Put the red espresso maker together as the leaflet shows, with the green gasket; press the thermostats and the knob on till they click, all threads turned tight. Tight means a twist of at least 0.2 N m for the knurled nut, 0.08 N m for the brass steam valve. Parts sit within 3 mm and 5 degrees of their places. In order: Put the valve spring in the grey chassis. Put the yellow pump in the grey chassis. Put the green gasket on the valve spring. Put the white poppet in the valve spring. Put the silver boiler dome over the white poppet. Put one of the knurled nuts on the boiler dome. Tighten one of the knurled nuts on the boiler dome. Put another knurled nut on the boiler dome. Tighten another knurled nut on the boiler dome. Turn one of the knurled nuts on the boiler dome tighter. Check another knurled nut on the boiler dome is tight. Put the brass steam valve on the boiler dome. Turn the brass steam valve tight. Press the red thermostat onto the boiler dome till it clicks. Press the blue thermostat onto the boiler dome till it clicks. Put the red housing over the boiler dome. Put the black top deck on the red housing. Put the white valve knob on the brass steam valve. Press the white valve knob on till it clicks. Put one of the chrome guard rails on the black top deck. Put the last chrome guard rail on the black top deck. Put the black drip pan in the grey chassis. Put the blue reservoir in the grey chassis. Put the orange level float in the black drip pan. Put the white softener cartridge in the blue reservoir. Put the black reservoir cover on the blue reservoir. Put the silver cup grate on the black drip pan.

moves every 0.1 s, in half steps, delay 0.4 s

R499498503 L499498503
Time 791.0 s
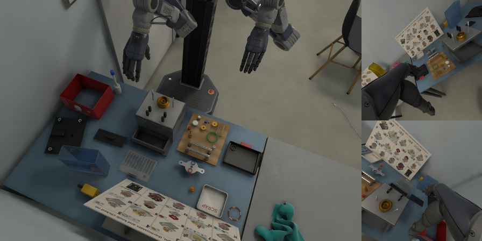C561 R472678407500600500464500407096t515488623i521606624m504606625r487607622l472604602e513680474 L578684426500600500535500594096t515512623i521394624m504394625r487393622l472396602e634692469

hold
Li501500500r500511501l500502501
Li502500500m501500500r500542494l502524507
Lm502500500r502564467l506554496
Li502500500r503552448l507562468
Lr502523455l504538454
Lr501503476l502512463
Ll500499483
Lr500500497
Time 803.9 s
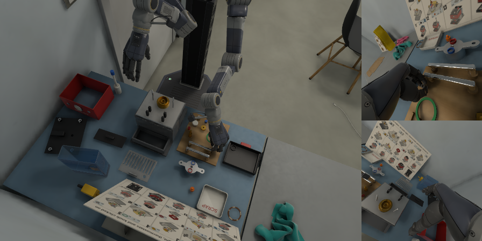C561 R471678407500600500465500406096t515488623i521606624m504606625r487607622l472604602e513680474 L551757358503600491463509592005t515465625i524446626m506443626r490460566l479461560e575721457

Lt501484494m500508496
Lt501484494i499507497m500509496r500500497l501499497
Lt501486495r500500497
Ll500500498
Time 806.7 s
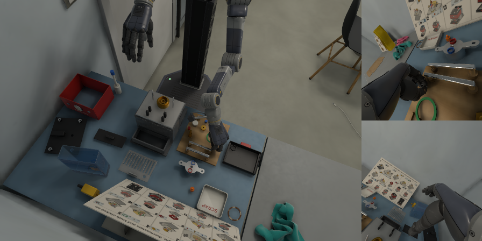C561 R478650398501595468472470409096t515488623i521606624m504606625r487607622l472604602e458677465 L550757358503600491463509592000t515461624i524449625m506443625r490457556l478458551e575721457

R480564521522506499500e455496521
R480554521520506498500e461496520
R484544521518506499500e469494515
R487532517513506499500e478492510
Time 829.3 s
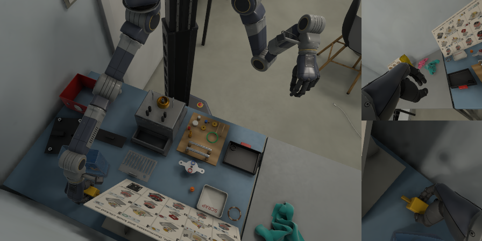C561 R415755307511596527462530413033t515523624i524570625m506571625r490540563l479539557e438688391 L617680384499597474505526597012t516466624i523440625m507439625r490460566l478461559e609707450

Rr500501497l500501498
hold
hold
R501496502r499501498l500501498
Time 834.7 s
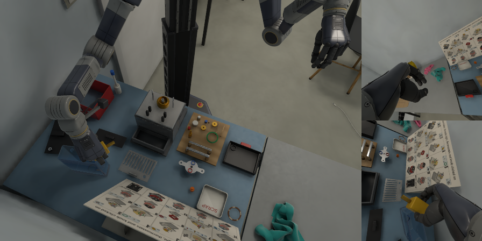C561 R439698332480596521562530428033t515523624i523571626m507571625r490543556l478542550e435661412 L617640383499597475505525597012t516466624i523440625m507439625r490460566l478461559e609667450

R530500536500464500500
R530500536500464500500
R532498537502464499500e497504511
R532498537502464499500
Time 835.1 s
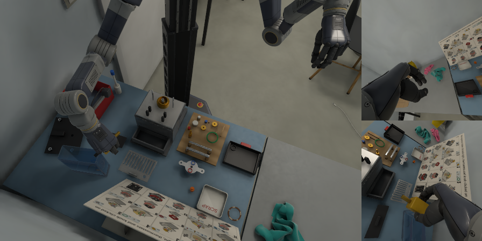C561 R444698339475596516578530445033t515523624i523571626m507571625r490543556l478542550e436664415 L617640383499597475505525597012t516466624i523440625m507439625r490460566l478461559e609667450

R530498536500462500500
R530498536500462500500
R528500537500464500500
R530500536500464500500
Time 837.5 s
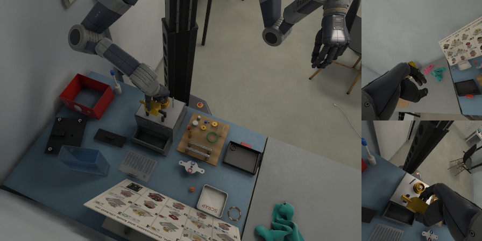C561 R484704383488595472539530587033t515523624i523571626m507571625r490543556l478542550e423654417 L617640384499597475505526597012t516466624i523440625m507439625r490460566l478461559e609667450

hold
hold
hold
R499498503
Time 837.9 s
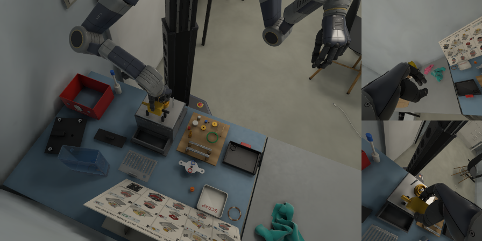C561 R484707383489595473537530588033t515523624i523571626m507571625r490543556l478542550e424655418 L617640383499597475505526597012t516466624i523440625m507439625r490460566l478461559e609667450

R499502503503502501500
R501504502
R502506503503502501500
R500506504503502501500
R500506504
R499508503
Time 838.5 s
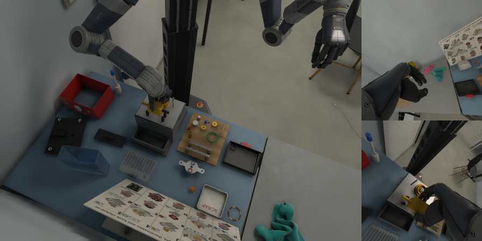C561 R484708383488596474538529588033t515523624i523571626m507571625r490543556l478542550e424655417 L617640384499597475505526597012t516466624i523440625m507439625r490460566l478461559e609667450

R499508503
R499506503
R501506502
R501508502
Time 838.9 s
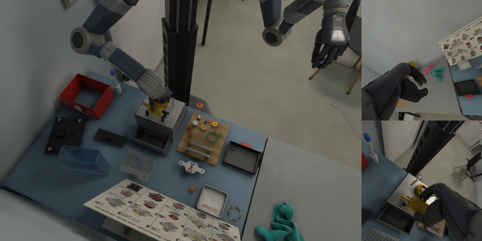C561 R484710383487596475539528588033t515523624i523571626m507571625r490543556l478542550e424656418 L617640383499597475505526597012t516466624i523440625m507439625r490460566l478461559e609667450

R499508503
R499506503
R499506503
R499508503
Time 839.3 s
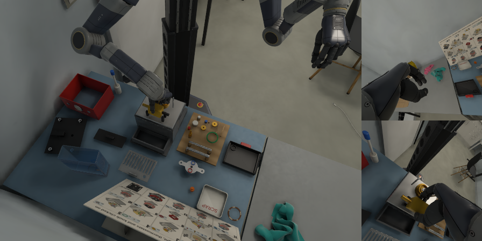C561 R484713383487596475539528588033t515523624i523571626m507571625r490543556l478542550e425656418 L617640383499597475505526597012t516466624i523440625m507439625r490460566l478461559e609667450

R499508503m499489495
R501506502
R501506502
R500508504
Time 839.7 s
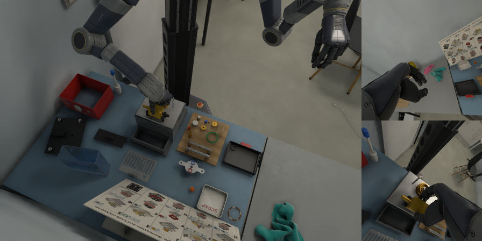C561 R484715383487596475539528588033t515523624i523571626m507571625r490543556l478542550e425656418 L617640383499597475505526597012t516466624i523440625m507439625r490460566l478461559e609667450

R500508504
R499506503
R499502503
R499500503
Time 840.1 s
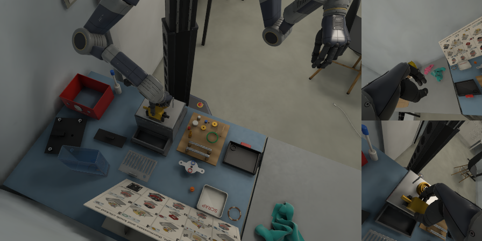C561 R484717383487596475539528588033t515523624i523571626m506570624r490543556l478542550e425657419 L617640383499597475505526597012t516466624i523440625m507439625r490460566l478461559e609667450

hold
hold
hold
hold
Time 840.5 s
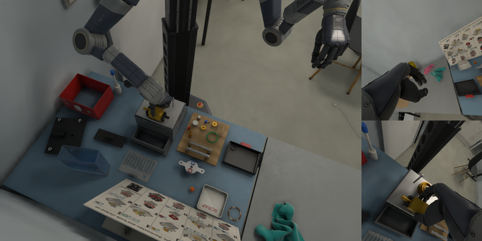C561 R484719383488596475539528588033t515523624i523570626m506570624r490543556l478542550e426657419 L617640384499597474505526597012t516466624i523440625m507439625r490460566l478461559e609667450

L499498503
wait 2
R501502502t502516497i500491498m500493498
Rt500505499i500497499m500498499
Rt500499500i500501500m500501500
R499500503t500499500i499503500m500503500
Rt500498500i499504500m500504500
Rt500498499i500504500
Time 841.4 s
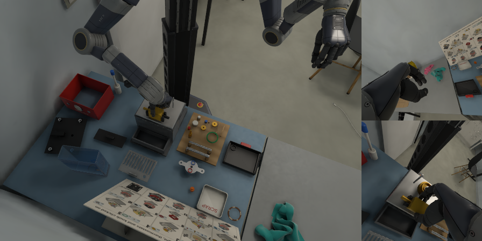C561 R484719383487596475539528588033t516522625i524570626m506570624r490543556l478542550e426657419 L617640384499597475505526597012t516466624i523440625m507439625r490460566l478461559e609667450

Rm500501500
Rt500499500m500499500
R499498503i500501500m500500501r500498504l500498504
R499488503m500501501r500499504l500499503
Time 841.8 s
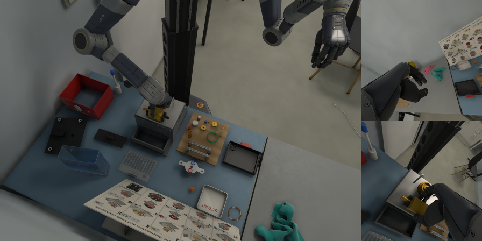C561 R484719383487596475539528588040t516519625i523574625m506574624r490543556l478542550e426657419 L617640383499597475505526597012t516466624i523440625m507439625r490460566l478461559e609667450

R499478503r500498507l501498506
R500470500m500501501r500500504l501499502
R500464500i501500500r500500504l501498503
R499470503r500500502l501499503
R499478503r500500502
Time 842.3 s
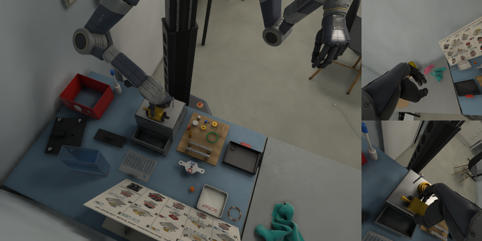C561 R484717384488596475539528588042t515518624i523576626m507574625r490542560l478540554e425657419 L617640384499597474505526597012t516466624i523440625m507439625r490460566l478461559e609667450

R499488503r500500502l500500502
Rr500499501
Rr500499501
hold
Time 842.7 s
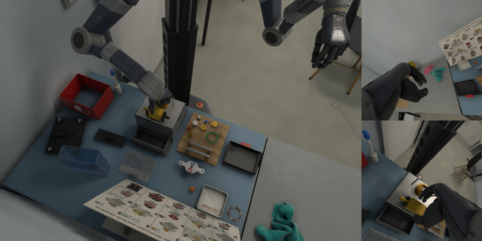C561 R484710383487596475539528588043t515518625i524576626m507575626r490541564l479539558e424656417 L617640384499597474505526597012t516466624i523440625m507439625r490460566l478461559e609667450

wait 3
R499500503
hold
hold
Li500499500
Lt499505501i500493502m499503498
Lt499519502i499478503m499514485
Lt499534501i496465501m499519466
Lt500539498i493463497m499513457
Lt500529496i494475495m501503467
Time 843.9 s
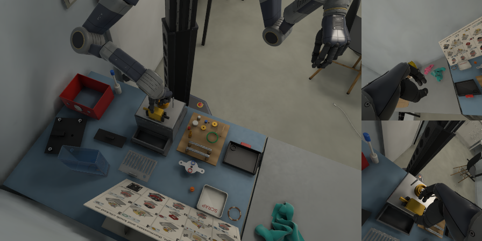C561 R484710384487596475539528588043t515518625i524576626m507575626r490540566l479539559e424655417 L617640384499597474505526597012t516466624i523440625m507439625r490460566l478461559e609667450

Li495488497m501498482
hold
hold
Lt501501500
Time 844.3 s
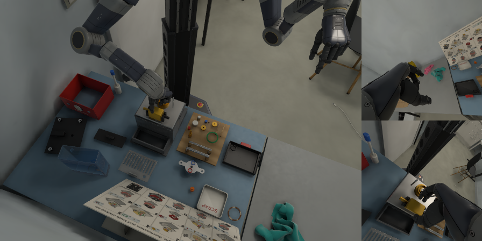C561 R484710384487596475539528588043t515518625i524576626m507575626r490540566l479539559e424655417 L617640384499597474505526597058t515503625i518401626m505459585r490460566l478461559e609667450

hold
hold
R500498500500502500500
R500488496503508498500
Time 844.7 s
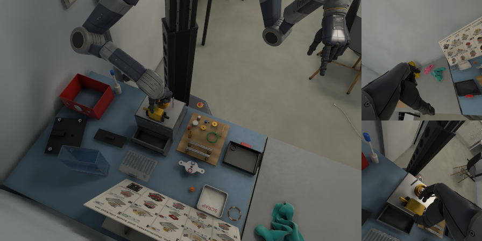C561 R484710384487596475539528588043t515518625i524576626m507575626r490540566l479539559e424655417 L617640384499597474505526597072t515513623i515395624m506457574r490460566l478461559e609667450

R500480488505516497500
R502478478506526494500
R502480471509532492500
R501480469511534491500
R500482468509534492500
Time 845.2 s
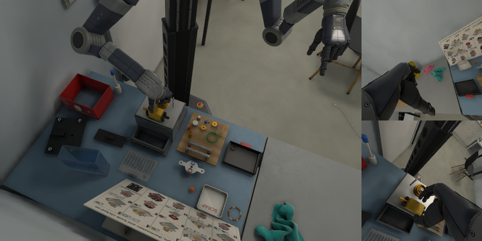C561 R484708382487597478545525586043t515518625i524576626m507575626r490540566l479539559e425656417 L617640384499597474505526597072t515513623i515395624m506457574r490460566l478461559e609667450

R500484468507534492500
R500482468508534491500
R500482468508534491500
R501484469506534490500
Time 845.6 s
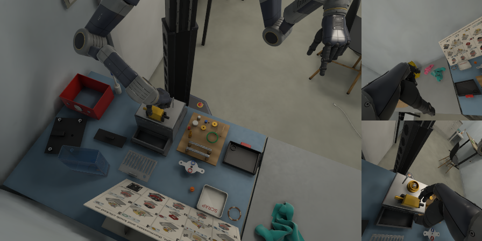C561 R485703374489599490569515571043t515518625i524576626m507575626r490540566l479539559e427657416 L617640383499597475505526597072t515513623i515395624m506457574r490460566l478461559e609667450

R499484470505534488500
R498482469505534488500
R500482468503534489500
R499484470503534489500
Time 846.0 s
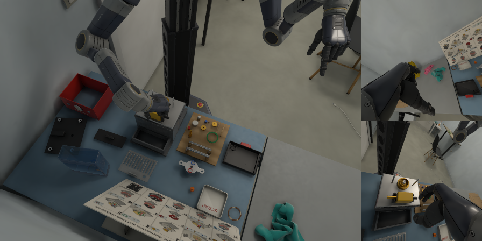C561 R485699367496600499586505551043t515518625i524576626m507575626r490540566l479539559e428658415 L617640383499597474505526597072t515513623i515395624m506457574r490460566l478461559e609667450

R499484470503534489500e501504506
R499484470502534487500e500504509
R499482470502534487500
R499482470500534488500
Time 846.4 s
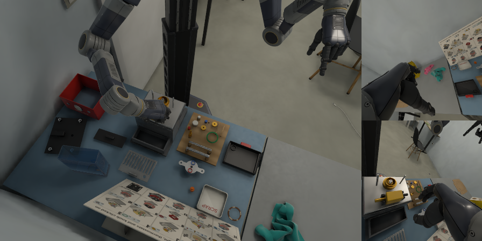C561 R485696361503600502595496530043t515518625i524576626m507575626r490540566l479539559e430660417 L617640384499597475505526597072t515513623i515395624m506457574r490460566l478461559e609667450

R500484472498534488500
R500484472498534488500
R500484472498534488500
R500484472498532488500
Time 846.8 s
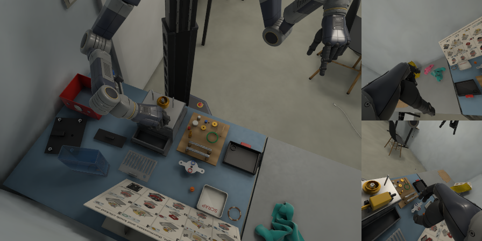C561 R486693353513599502599487503043t516518625i524576626m507575626r490540566l479539559e430661419 L617640383499597475505526597072t515513623i515395624m506457574r490460566l478461559e609667450

R499486478497526490500
R499490487497520495500
R502494495498510497500
R500498500
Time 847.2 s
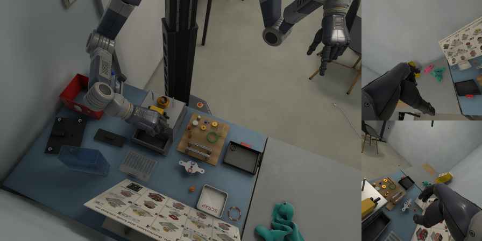C561 R486689346523597495594476476043t515518625i524576626m507575626r490540566l479539559e434665423 L617640384499597475505526597072t515513623i515395624m506457574r490460566l478461559e609667450

hold
hold
hold
B500501498
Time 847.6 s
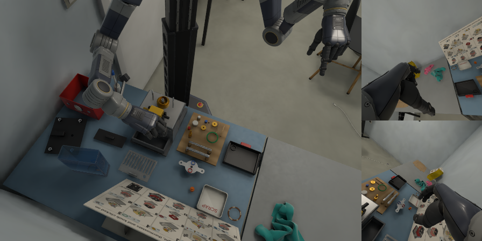C561 R486688344525597492592474470043t516518625i524576626m507575626r490540566l479539559e435666425 L617640383499597475505526597072t515513623i515395624m506457574r490460566l478461559e609667450

B499503492
B497507482
B495511473
B494515464
R503496505 B493518456
B492521449
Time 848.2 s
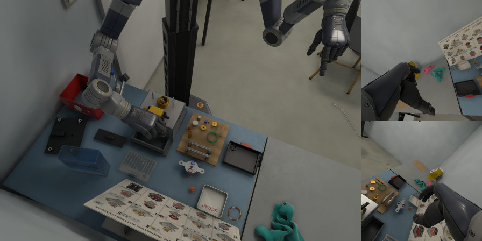C561 R485688345525597492591474469043t516518625i524576626m507575626r490540566l479539559e435666428 L616640382498597475507525596072t515513623i515395624m506457574r490460566l478461559e610667448

B491524442
B491526436
B490528431
B489530427
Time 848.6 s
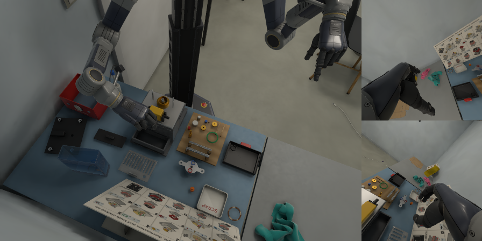C561 R474688357523597488586474456043t516518625i524576626m507575626r490540566l479539559e437666445 L609640375495597475521526594072t515513623i515395624m506457574r490460566l478461559e612667441

B489531423
B489532421
B489533421
B489532422
